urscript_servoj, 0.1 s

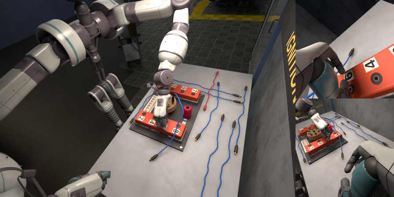R joints 18 82 -11 87 123 -88 -29, 464 -570 247, -49 34 -80, 74 64 -18, 6, tips 24 39 133, 26 77 135, 8 54 93. L joints 107 17 -125 109 45 -25 40, 558 -161 106, 22 0 -98, -18 98 -4, 6, tips 24 -39 133, 26 -78 135, 8 -54 93. Torso joints 563. Base. Camera 799 -596 807, -43 57 -70, 87 48 -14
servoj([0.3215, 1.4231, -0.1857, 1.5106, 2.1449, -1.5288, -0.5073]) # right
rq_move(242) # right
set_thumb([0.024, 0.039, 0.133]) # right
set_index([0.026, 0.077, 0.135]) # right
set_middle([0.008, 0.054, 0.093]) # right
servoj([1.8607, 0.3052, -2.1744, 1.9008, 0.7935, -0.4302, 0.6928]) # left
rq_move(241) # left
set_thumb([0.024, -0.039, 0.133]) # left
set_index([0.026, -0.078, 0.135]) # left
set_middle([0.008, -0.054, 0.093]) # left
set_torso([0.563])
set_base([0.000, 0.000, 0.0000])

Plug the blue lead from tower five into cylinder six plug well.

servoj([0.3176, 1.4266, -0.1826, 1.5136, 2.1488, -1.5247, -0.5070]) # right
rq_move(243) # right
set_index([0.027, 0.077, 0.135]) # right
servoj([1.8633, 0.2294, -2.1729, 1.8199, 0.9512, -0.4402, 0.7310]) # left
rq_move(242) # left
set_thumb([0.024, -0.039, 0.134]) # left
set_base([0.000, 0.000, -0.0001])
